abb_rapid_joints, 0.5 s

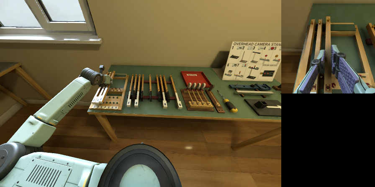R joints -87 87 83 112 109 55 -26, 796 224 67, 72 -5 -69, -7 -100 0, 14. Torso joints 568. Camera 236 -2 518, 69 -1 -73, -2 -100 0
MoveAbsJ [-86.6,86.7,83.1,112.2,109.4,55.1,-26.2], vmax, fine, tool0;
g_MoveTo 13.8;
Set_torso [568.5];

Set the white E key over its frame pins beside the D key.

MoveAbsJ [-86.7,85.8,84.1,112.4,110.6,54.5,-26.3], vmax, fine, tool0;
g_MoveTo 8.0;
